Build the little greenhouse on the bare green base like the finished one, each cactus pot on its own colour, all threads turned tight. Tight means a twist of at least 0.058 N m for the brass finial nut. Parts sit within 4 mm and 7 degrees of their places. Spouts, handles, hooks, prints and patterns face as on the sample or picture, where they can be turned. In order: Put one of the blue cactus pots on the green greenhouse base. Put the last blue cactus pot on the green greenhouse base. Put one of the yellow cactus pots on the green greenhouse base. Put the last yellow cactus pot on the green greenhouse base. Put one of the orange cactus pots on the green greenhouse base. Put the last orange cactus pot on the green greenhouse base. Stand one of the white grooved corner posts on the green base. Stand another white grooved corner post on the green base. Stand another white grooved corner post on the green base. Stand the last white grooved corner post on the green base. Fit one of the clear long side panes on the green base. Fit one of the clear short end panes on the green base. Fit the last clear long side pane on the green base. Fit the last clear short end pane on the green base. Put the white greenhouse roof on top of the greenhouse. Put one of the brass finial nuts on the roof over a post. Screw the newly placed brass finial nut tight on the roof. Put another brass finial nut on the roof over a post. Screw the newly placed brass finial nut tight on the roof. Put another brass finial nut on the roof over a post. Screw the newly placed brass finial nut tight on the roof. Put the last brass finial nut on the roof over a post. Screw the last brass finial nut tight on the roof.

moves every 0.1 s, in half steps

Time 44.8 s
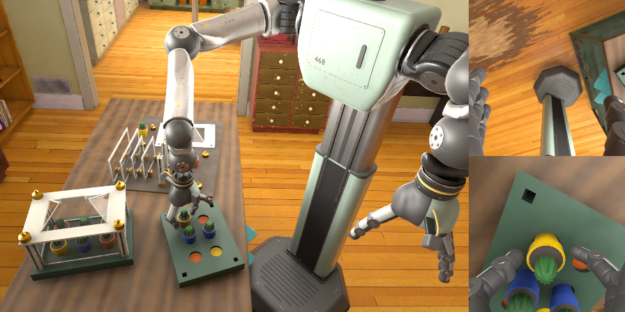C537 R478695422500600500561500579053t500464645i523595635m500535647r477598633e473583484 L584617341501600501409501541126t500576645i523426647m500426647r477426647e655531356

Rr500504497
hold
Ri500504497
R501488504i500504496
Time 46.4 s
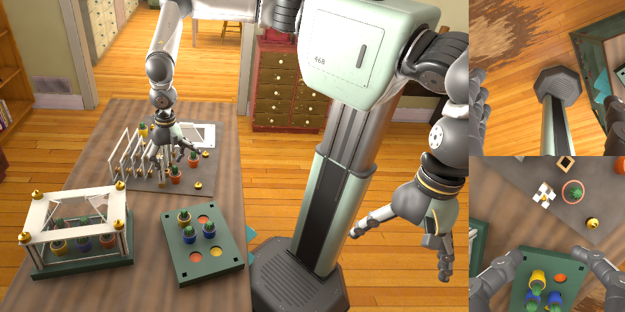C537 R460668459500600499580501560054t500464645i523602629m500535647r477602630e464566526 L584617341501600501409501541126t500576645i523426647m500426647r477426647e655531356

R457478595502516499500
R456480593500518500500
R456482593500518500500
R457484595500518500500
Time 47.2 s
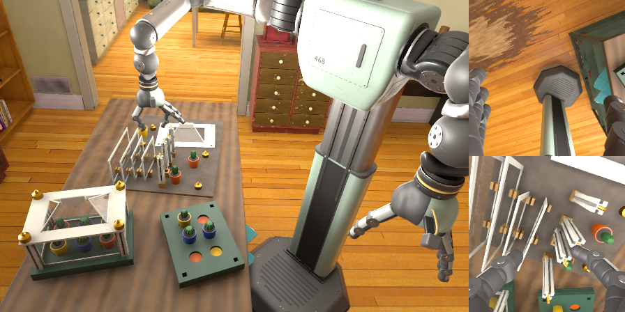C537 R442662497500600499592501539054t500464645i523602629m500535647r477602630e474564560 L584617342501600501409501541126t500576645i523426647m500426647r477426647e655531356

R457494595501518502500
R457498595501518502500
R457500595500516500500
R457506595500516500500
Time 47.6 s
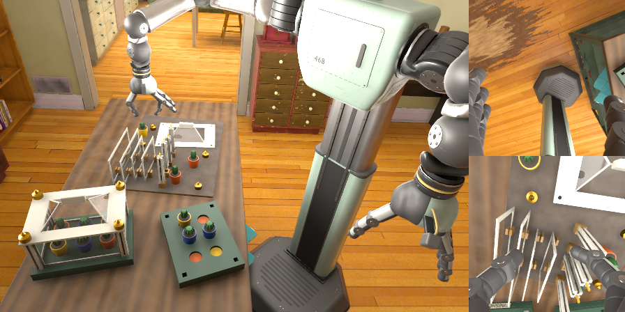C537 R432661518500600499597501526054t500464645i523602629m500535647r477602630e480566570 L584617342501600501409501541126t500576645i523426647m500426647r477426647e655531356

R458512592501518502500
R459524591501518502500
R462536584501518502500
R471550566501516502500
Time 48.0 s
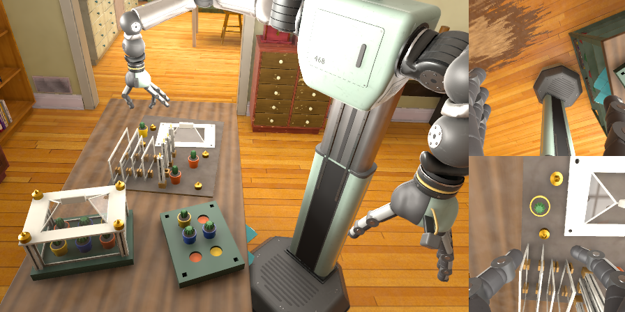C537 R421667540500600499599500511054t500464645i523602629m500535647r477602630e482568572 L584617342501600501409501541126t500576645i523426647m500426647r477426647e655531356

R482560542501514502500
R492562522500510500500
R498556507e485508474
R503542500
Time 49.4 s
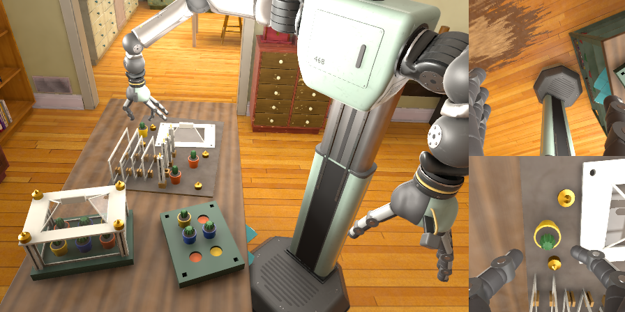C537 R418685546499600499600501504054t500464645i523602629m500535647r477602630e478571566 L584617342501600501409501541126t500576645i523426647m500426647r477426647e655531356

hold
hold
R503510500
R504522502
R506534501
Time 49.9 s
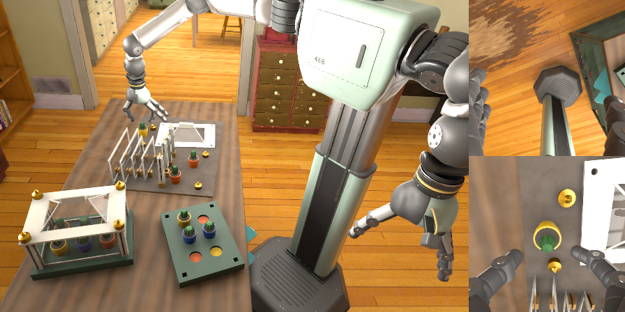C537 R418687546499600499600501504054t500464645i523602629m500535647r477602630e477572565 L584617342501600501409501541126t500576645i523426647m500426647r477426647e655531356

R506542501
R503540500
R501532502t500501500m500498500
R503524500t500502500m500497499
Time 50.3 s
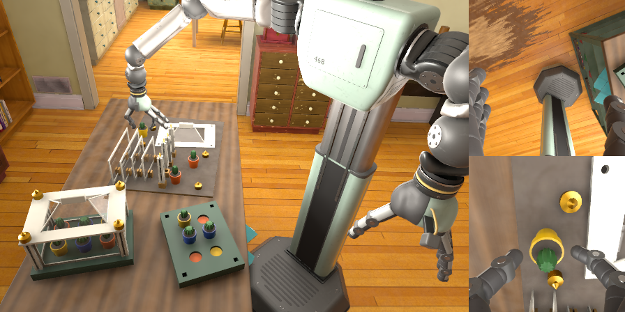C537 R418696546500600499600500504054t500464645i523602629m500535647r477602630e475576561 L584617342501600501409501541126t500576645i523426647m500426647r477426647e655531356

R504516499t500505500i500497503m500491499r500497502
Rt500500501i500501500m500499500r500500499
Rt500504500i500499501m500495500r500499500
Rt500501500i500501499m500500501r500503498
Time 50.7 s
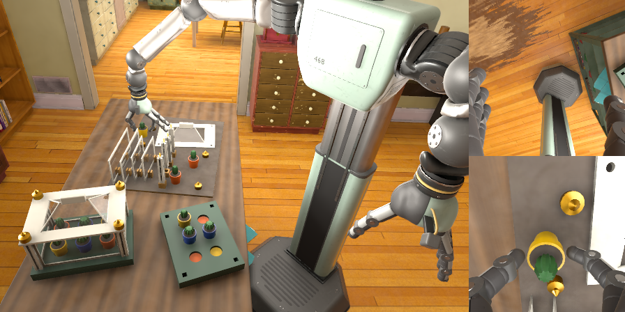C537 R418699546499600499600501504046t500466645i523602630m500530646r477601630e475577560 L584617342501600501409501541126t500576645i523426647m500426647r477426647e655531356

Rt500505500m500496501r500502499
Rt500505500m500496500
Rt500505500m500495500
Rt500505500m500494500
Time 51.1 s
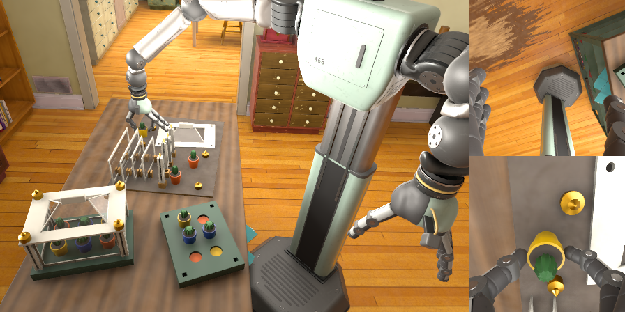C537 R418698546499600499600501504038t500471645i523600631m500526647r477603629e475577560 L584617342501600501409501541126t500576645i523426647m500426647r477426647e655531356

Rt500502500i500502498m500496499
Rt500506498i500499500m500490497r500496503
Rt500509497i500496503m500485495r500494505
Rt500510497i500494505m500485495r500494505
Rt500511497i500495504m500484495r500494505
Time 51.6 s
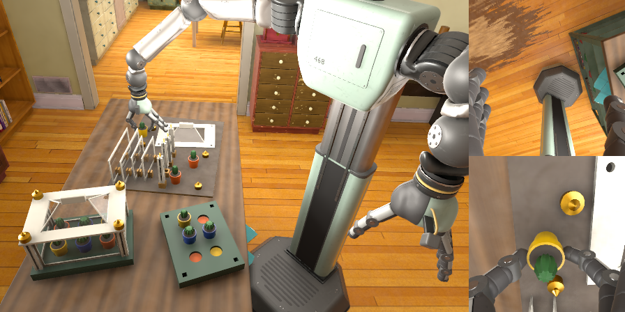C537 R418699546499600499600501504036t500471645i523594637m500525647r477598633e475577560 L584617342501600501409501541126t500576645i523426647m500426647r477426647e655531356

Ri500497502r500494505
Ri500497502r500493505
Rr500493504
R503494500i500497502r500494504
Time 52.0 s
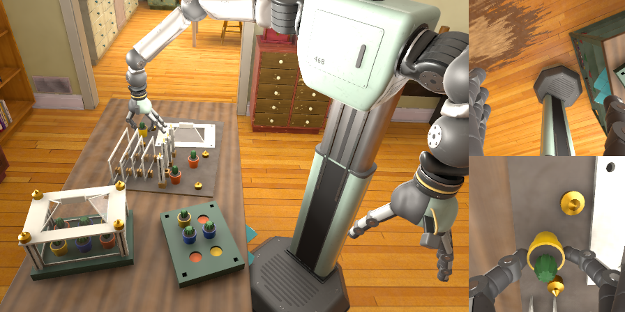C537 R418699546499600499600501504036t500472645i523590639m500525647r477590639e475577560 L584617342501600501409501541126t500576645i523426647m500426647r477426647e655531356

R503478500i500497502r500493504
R503458500r500493504
R503432500r500496502
R503410500r500497502
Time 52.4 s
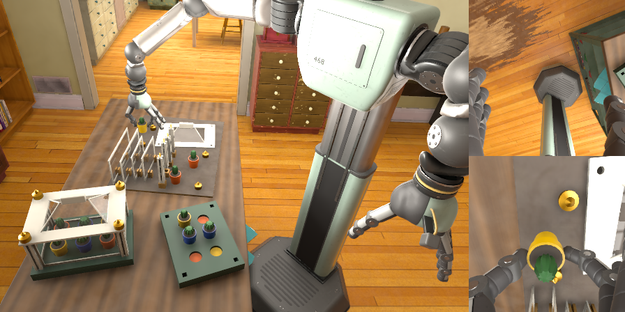C537 R418690546499600499600501504036t500472645i523588641m500525647r477583643e477573565 L584617342501600501409501541126t500576645i523426647m500426647r477426647e655531356

R506398495r500497501
R512400486500500500500
R524410463500500503500
R537426440497500505500r500498501
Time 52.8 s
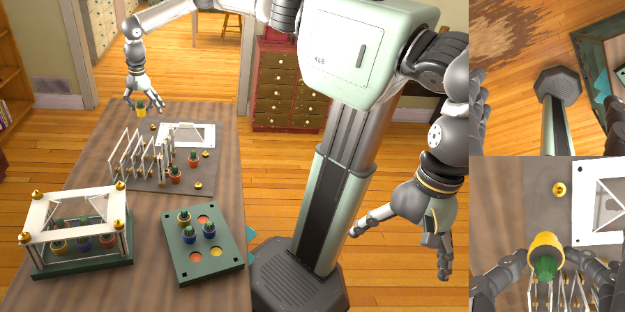C537 R421669542498600499600502504036t500472645i523587641m500525647r477579644e483568573 L584617342501600501409501541126t500576645i523426647m500426647r477426647e655531356

R546442426495500507500
R551456419495500507500
R553468415492500509500
R556474413490500510500
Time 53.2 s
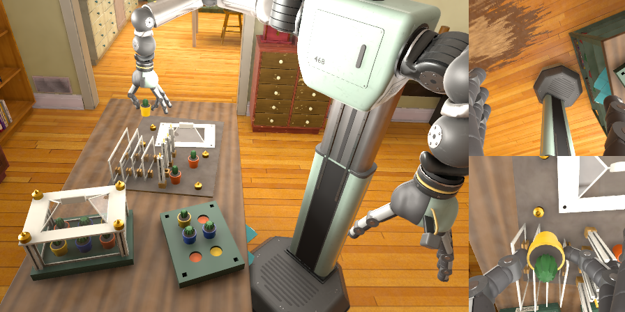C537 R431659525491599494600509504036t500472645i523587641m500525647r477578645e487567578 L584617342501600501409501541126t500576645i523426647m500426647r477426647e655531356

R554480414490500510500
R553486412489500509500
R553490410486500508500
R556492410485498507500
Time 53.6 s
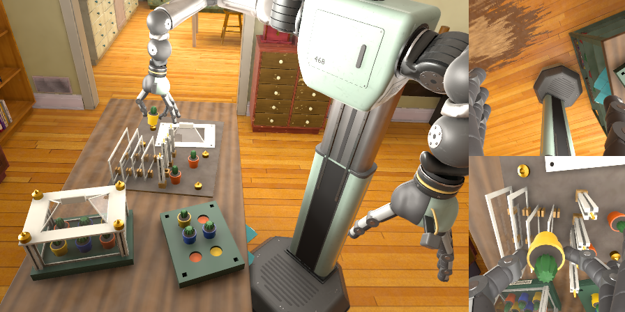C537 R442656505484598486599517502036t500472645i523587641m500525647r477578645e487567578 L584617342501600501409501541126t500576645i523426647m500426647r477426647e654531356

R556496413485498504500
R555496411486498501500e471490467
R555498411489500499500e464486454 Le497494500
R553502412490500497500e458490444
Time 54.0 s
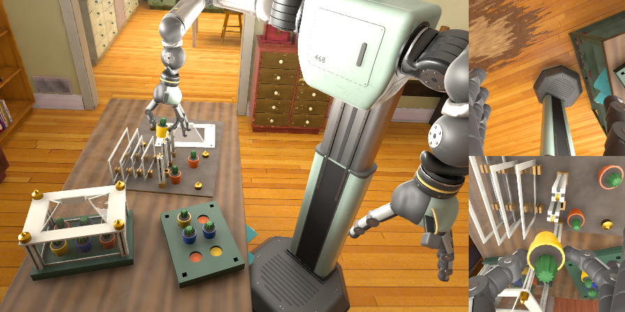C537 R454656485483596477598518501036t500472645i523587641m500525647r477578645e481566571 L584617342501600501409501541126t500576645i523426647m500426647r477426647e654530355

R552504411492498496500e458492434
R552504411494498492500e455490423
R553504412497498490500e455490411
R555506411500498490500
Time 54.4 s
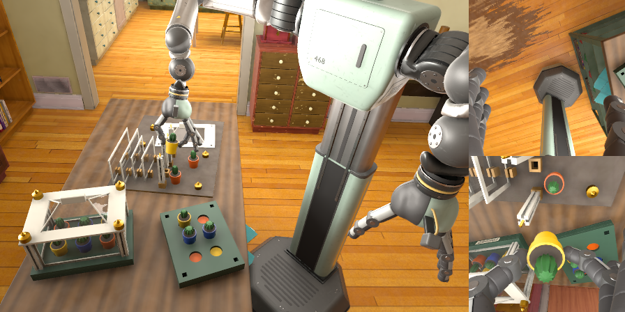C537 R465657465488595473599513502036t500472645i523587641m500525647r477578645e472564555 L584617341501600500409501541126t500576645i523426647m500426647r477426647e654531356

R552508411504498492500
R551510409507498489500
R553512410510500490500
R552514411511500491500e488498359
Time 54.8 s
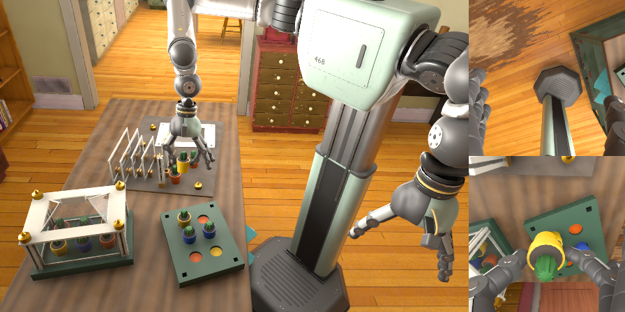C537 R475659448495597476600506503036t500472645i523587641m500525647r477578645e465563529 L584617341501600501409501541126t500576645i523426647m500426647r477426647e655531356

R553516412512498493500
R550516412513500494500
R553518412513500497500
R552522414514500499500
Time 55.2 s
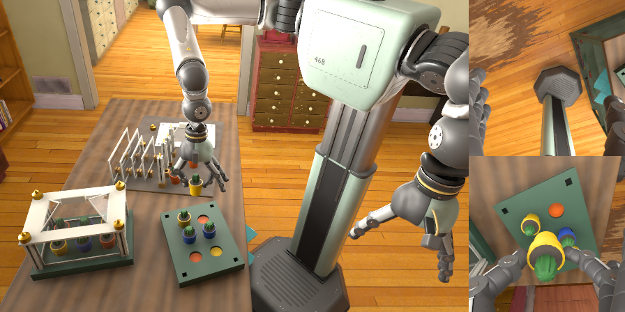C537 R488664425500599488600500504036t500472645i523587641m500525647r477578645e466565499 L584617341501600501409501541126t500576645i523426647m500426647r477426647e655531356

R550526415512500499500e542516373
R550530415510500500500e554516378
R547534420508500501500
R546542426506500501500
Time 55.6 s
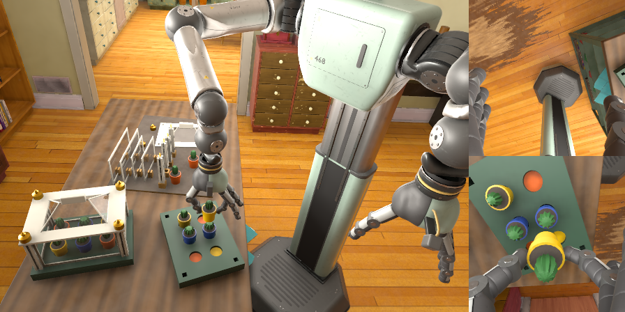C537 R499671406501600497600499503036t500472645i523587641m500525647r477578645e478569472 L584617341501600501409501541126t500576645i523426647m500426647r477426647e655530356

R535554447
R521560465
R507556487498500501500
R502548499
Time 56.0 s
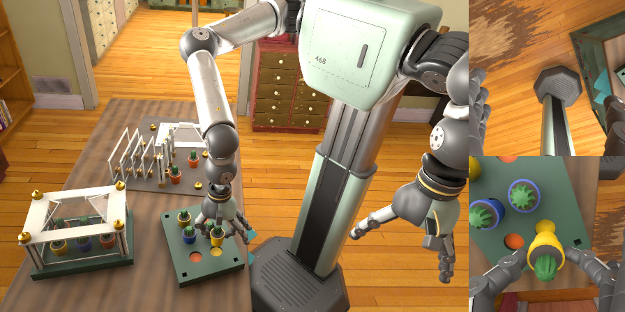C537 R504684397501600499600499503036t500472645i523587641m500525647r477578645e487578462 L585617341501600501409501541126t500576645i523426647m500426647r477426647e655530356

R500536503
R501524504
R500510503
hold
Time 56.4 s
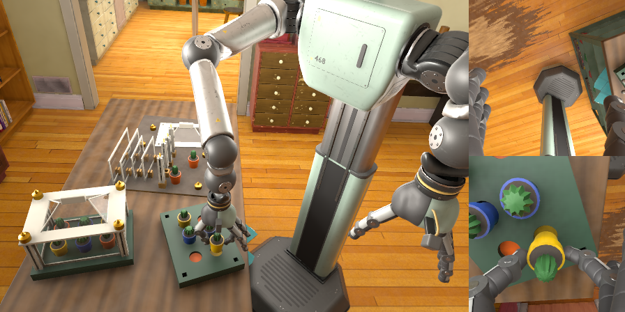C537 R504690397500600498600500503036t500472645i523587641m500525647r477578645e488581461 L584617341501600501409501541126t500576645i523426647m500426647r477426647e655530356

hold
hold
hold
R499498506
R498498507
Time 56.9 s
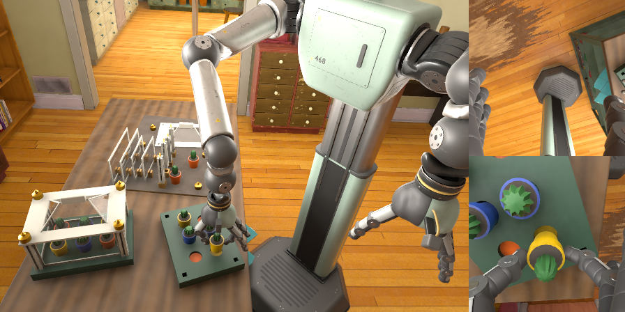C537 R504690398500600498600500503036t500472645i523587641m500525647r477578645e488581461 L584617341501600501409501541126t500576645i523426647m500426647r477426647e655530356

hold
R499498506
hold
hold
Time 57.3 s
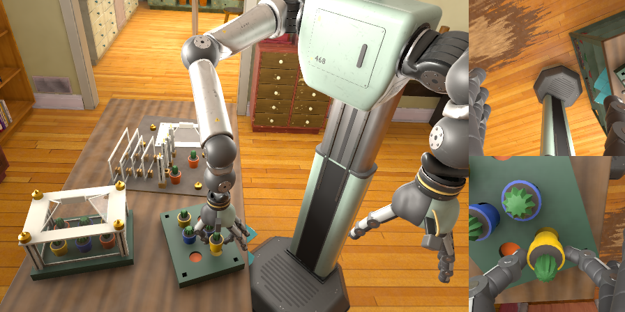C537 R504690398500600498600500503036t500472645i523587641m500525647r477578645e488581462 L584617341501600501409501541126t500576645i523426647m500426647r477426647e655530356

R501506502502500499500
R503512500
R503516500
R501516502
